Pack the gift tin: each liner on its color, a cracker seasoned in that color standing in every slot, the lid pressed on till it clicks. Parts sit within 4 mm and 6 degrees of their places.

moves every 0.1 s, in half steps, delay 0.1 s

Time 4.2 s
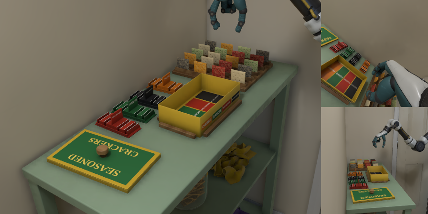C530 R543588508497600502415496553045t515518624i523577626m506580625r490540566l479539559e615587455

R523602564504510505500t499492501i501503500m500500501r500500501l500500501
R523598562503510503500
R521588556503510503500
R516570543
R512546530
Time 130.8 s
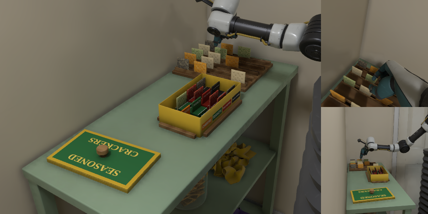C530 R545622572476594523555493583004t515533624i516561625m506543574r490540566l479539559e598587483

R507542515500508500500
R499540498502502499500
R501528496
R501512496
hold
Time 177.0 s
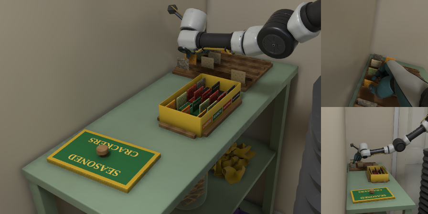C530 R521631571470590532567495574004t515534624i516561625m506543574r490540566l478539559e571582475

Rt500505500i501495500
Rt500505500i500495500
R501496496t500502499i500498499
Rt501506497i501494497m500500499r500500499l501500499
Rt502510496i502490496m500500497r500500497l501500497
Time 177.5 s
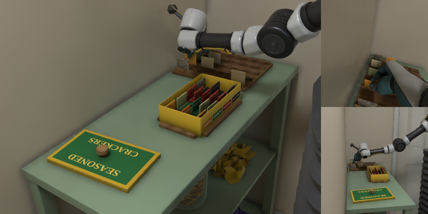C530 R521631571470590532567495574000t515539625i516556626m506543574r490540566l478539559e571581475

R501492497t501511496i502489496
R503476497501500502500m500500497r500500497
R503454495501498502500m500500497r500500497l501500498
R503432489501492502500m500500497l501501498
R499420479501482502500m500500497r500500497l500501498
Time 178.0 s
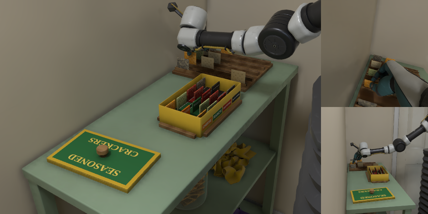C530 R521628571470590532567496574000t515539624i516555625m507544570r490540562l479540556e572582475

R498426461501472502500
R494440443499464504500m500500497r500501497l500500498
R493462427499460504500
R491476421499458504500m500500497r500501498l500501498
R489490417499458504500
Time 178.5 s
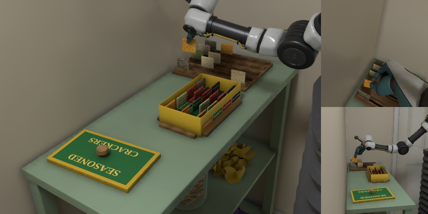C530 R519614561461589525548497587000t515539624i516555625m507544566r490541558l479540553e586590474

R488494418499458504500t502510496m500501498r500501498l500501499
R488498418499458504500
R488496420497460505500
R488496420497460505500m500500499r500502499l500500499
R488496420499460504500
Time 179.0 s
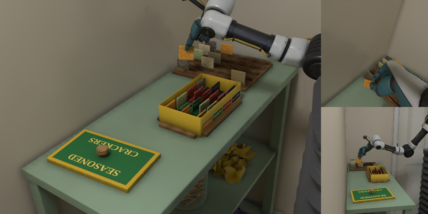C530 R516613541452587509516499599000t515539624i516555625m507545564r490542556l478542551e600598470

R488498418499458504500
R488498418499458504500
R486498418497458505500
R486498418497458505500
R486498418499460504500
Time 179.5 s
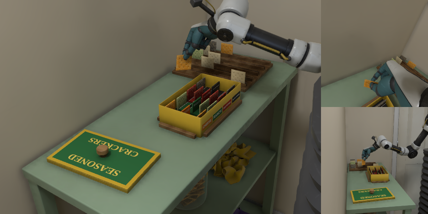C530 R513613521449586492483499599000t515539624i516555625m507545563r490543556l478542551e611600467

R486496418500460506500
R486498418499460504500
R484498419499458504500
R484498419499458504500
R483498417497458505500
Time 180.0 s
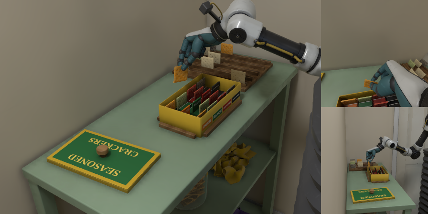C530 R510613502451584475452498588000t515539624i516555625m507545563r490543556l478542551e615603463

R484502413497462505500
R485510416499466504500
R488532439499476503500
R494550468
R497558491500496500500
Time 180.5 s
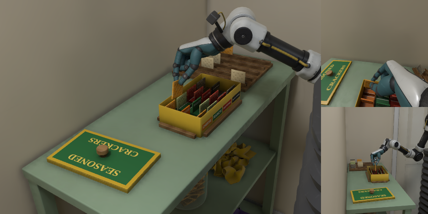C530 R506615483458582461428497570000t515539624i516555625m507545563r490543556l478542551e614606455

R499548498
R500526500
R499508498
R499498498
hold
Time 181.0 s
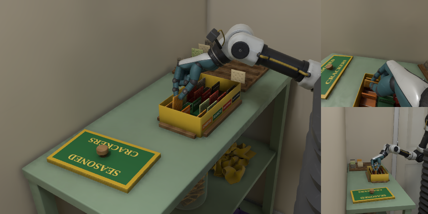C530 R506625482459582460427497568000t515539624i516555625m507545563r490543556l478542551e615608451

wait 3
R497498499
hold
R497498499
hold
hold
R501500497500502500500
R501504497502504499500
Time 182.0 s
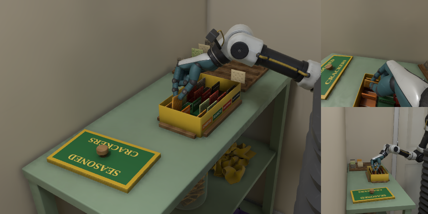C530 R506625482459582460427497569000t515539624i516555625m507545563r490543556l478542551e615608451

R501510496502504499500
R501516496
R501522497
R502524499
R500518500502500499500
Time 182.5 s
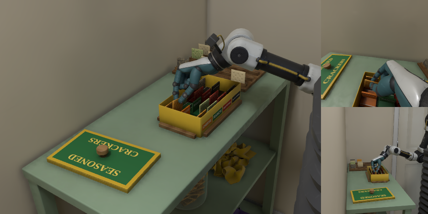C530 R506628482458582462429496570000t515539624i516555625m507545563r490543556l478542551e615609449

R500510500505500496500
R496504493515500489500
R491502486523500482500
R491500484520500485500
hold
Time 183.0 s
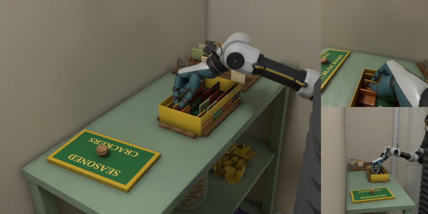C530 R506632481463588469428495570000t515539624i516555625m507545563r490543556l478542551e611610443

hold
hold
R500498500
Rt501505499i501495498
R497496499t499500500i500499500
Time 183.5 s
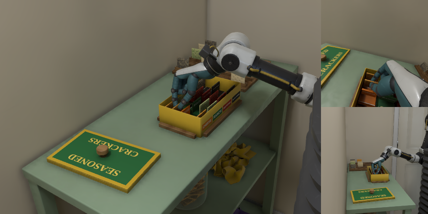C530 R506632481466590472428494569000t515539624i516555625m507545563r490543556l478542551e608611440

R497496499t500498500i500502500
Rt500496500i499504500
R499498498
hold
Ri500502500m500500502r500498504l501499504
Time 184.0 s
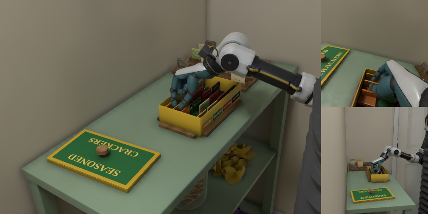C530 R505632481466590472428494569001t515535624i516558625m507545563r490543556l478542551e608611440

Rt500499500i500502500m500499507l500499503
R499486498t500498500m500499505r500498507l501498506
R499468498500502500500r500499504l500499503
R506448513500506500500m500499504r500500504
R518438536500514500500r500500502l500500502
